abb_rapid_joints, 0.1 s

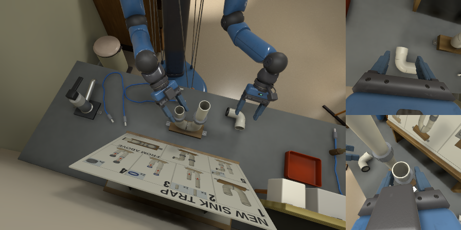R joints -11 8 107 21 -69 -26, 600 -39 151, 61 46 -64, 60 -80 0, 59. L joints 13 9 101 21 -81 150, 593 254 87, 53 -25 -81, -34 -94 6, 69. Torso joints 732. Base. Camera 850 -79 767, -37 3 -93, 6 100 0
T_ROB_R: MoveAbsJ [-10.7,8.0,107.2,21.4,-69.4,-25.5], vmax, fine, tool0;
T_ROB_R: g_MoveTo 59.2;
T_ROB_L: MoveAbsJ [13.3,9.3,100.8,21.4,-81.5,150.0], vmax, fine, tool0;
T_ROB_L: g_MoveTo 69.2;
Set_torso [732.2];
Set_base [0.0,0.0,0.0];

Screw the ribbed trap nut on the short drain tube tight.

T_ROB_R: MoveAbsJ [-4.6,13.3,100.2,37.9,-79.3,-47.4], vmax, fine, tool0;
T_ROB_L: MoveAbsJ [13.2,9.3,100.8,21.4,-81.5,150.0], vmax, fine, tool0;
